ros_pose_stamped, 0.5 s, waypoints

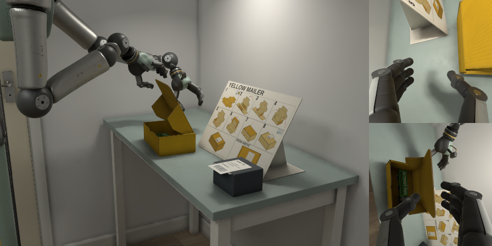R 494 -7 292, 68 40 -61, 67 -1 74, 43, tips 0 -31 145, 23 30 146, 0 30 147, -23 30 147. L 706 146 140, 24 -55 -80, -95 5 -31, 71, tips 0 45 145, 23 -44 147, 0 -44 147, -23 -44 147. Base. Camera 54 -1443 526, 35 90 -27, 93 -36 0
right_pose: {position: {x: 0.4939, y: -0.0069, z: 0.2915}, orientation: {x: 0.577, y: 0.687, z: 0.415, w: 0.149}}
right_gripper: {position: 0.0433}
right_thumb: {thumb_x: 0.0000, thumb_y: -0.0313, thumb_z: 0.1449}
right_index: {index_x: 0.0230, index_y: 0.0296, index_z: 0.1465}
right_middle: {middle_x: 0.0000, middle_y: 0.0297, middle_z: 0.1466}
right_ring: {ring_x: -0.0230, ring_y: 0.0298, ring_z: 0.1466}
left_pose: {position: {x: 0.7061, y: 0.1456, z: 0.1403}, orientation: {x: 0.622, y: -0.717, z: 0.298, w: 0.095}}
left_gripper: {position: 0.0709}
left_thumb: {thumb_x: 0.0000, thumb_y: 0.0450, thumb_z: 0.1448}
left_index: {index_x: 0.0230, index_y: -0.0437, index_z: 0.1469}
left_middle: {middle_x: 0.0000, middle_y: -0.0436, middle_z: 0.1466}
left_ring: {ring_x: -0.0230, ring_y: -0.0436, ring_z: 0.1471}
base: {forward: 0.0000, left: 0.0000, turn_left: 0.000}

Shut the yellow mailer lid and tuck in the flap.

right_pose: {position: {x: 0.4933, y: -0.0067, z: 0.2920}, orientation: {x: 0.576, y: 0.688, z: 0.415, w: 0.149}}
right_gripper: {position: 0.0435}
right_thumb: {thumb_x: 0.0000, thumb_y: -0.0315, thumb_z: 0.1448}
right_index: {index_x: 0.0230, index_y: 0.0297, index_z: 0.1464}
right_middle: {middle_x: 0.0000, middle_y: 0.0298, middle_z: 0.1465}
right_ring: {ring_x: -0.0230, ring_y: 0.0300, ring_z: 0.1466}
left_pose: {position: {x: 0.7150, y: 0.0683, z: 0.1056}, orientation: {x: 0.634, y: -0.705, z: 0.301, w: 0.108}}
left_gripper: {position: 0.1091}
left_thumb: {thumb_x: 0.0000, thumb_y: 0.0641, thumb_z: 0.1450}
left_index: {index_x: 0.0230, index_y: -0.0623, index_z: 0.1470}
left_middle: {middle_x: 0.0000, middle_y: -0.0622, middle_z: 0.1468}
left_ring: {ring_x: -0.0230, ring_y: -0.0622, ring_z: 0.1473}
